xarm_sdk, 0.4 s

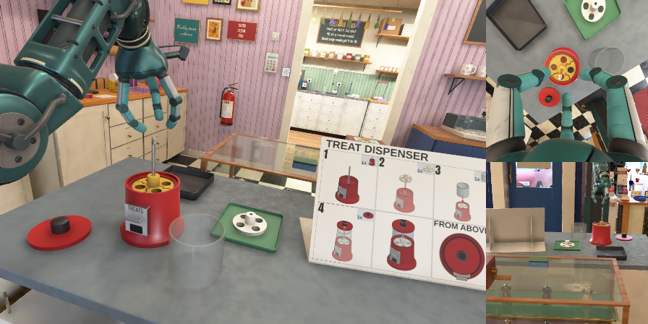R 638 52 278, 22 -13 -97, -86 -50 -12, 51, tips 0 -38 152, 28 16 153, -28 16 153. Base. Camera 184 -288 410, 90 28 -35, 34 -93 12
arm.set_servo_cartesian([638.3, 51.6, 277.7, -172.7, -12.8, -61.2])
arm.set_gripper_position(296)
arm.move_thumb(0.0, -38.4, 152.4)
arm.move_index(27.5, 15.9, 152.8)
arm.move_middle(-27.6, 15.9, 152.6)
base.move(0.0, 0.0, 0.0)

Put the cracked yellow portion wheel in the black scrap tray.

arm.set_servo_cartesian([645.1, 66.4, 275.9, -171.7, -13.9, -61.5])
arm.set_gripper_position(173)
arm.move_thumb(0.0, -29.8, 152.2)
arm.move_index(24.7, 14.8, 152.5)
arm.move_middle(-24.6, 14.8, 152.3)
